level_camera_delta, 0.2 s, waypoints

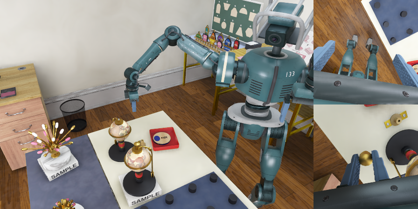R -133 759 1111, 0 100 0, 22 0 -98, 23. L 461 467 606, 0 100 0, -96 0 28, 110. Base. Camera 1723, 0 55 83, 100 1 0

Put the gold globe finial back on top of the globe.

R491459478500494499494 L500500500 B500500500
